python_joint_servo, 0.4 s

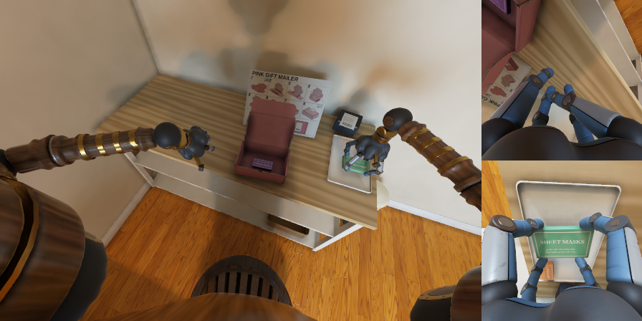R joints 66 68 -92 89 68 -87 -10, 682 -472 860, 0 0 -100, 83 56 0, 101, tips 0 -60 178, 60 -2 178, -2 61 179, -63 1 178. L joints 72 77 -111 134 37 -64 60, 617 247 947, 55 -13 -83, -80 19 -56, 0, tips 0 -28 160, 32 -5 189, -1 -36 190, -25 -4 188. Torso joints 374. Base. Head 8 55. Camera 108 9 1608, 57 8 -82, 14 -99 0
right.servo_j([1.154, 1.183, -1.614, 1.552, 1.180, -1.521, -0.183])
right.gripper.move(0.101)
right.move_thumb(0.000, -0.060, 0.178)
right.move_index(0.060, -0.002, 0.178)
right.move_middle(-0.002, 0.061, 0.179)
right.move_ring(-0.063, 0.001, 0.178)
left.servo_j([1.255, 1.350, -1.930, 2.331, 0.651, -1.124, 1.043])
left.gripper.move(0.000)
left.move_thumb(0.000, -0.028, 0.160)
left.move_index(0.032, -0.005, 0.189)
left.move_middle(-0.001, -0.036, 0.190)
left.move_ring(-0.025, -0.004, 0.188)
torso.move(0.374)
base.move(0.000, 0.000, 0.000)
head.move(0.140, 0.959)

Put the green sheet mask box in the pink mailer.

right.servo_j([1.143, 1.222, -1.582, 1.681, 1.217, -1.595, -0.071])
right.gripper.move(0.086)
right.move_thumb(0.000, -0.047, 0.176)
right.move_index(0.044, 0.005, 0.175)
right.move_middle(0.004, 0.045, 0.176)
right.move_ring(-0.044, -0.009, 0.174)
left.servo_j([1.255, 1.349, -1.932, 2.330, 0.650, -1.123, 1.043])
left.move_thumb(0.000, -0.029, 0.159)
left.move_middle(-0.001, -0.034, 0.189)
left.move_ring(-0.033, -0.004, 0.190)
head.move(0.143, 0.959)
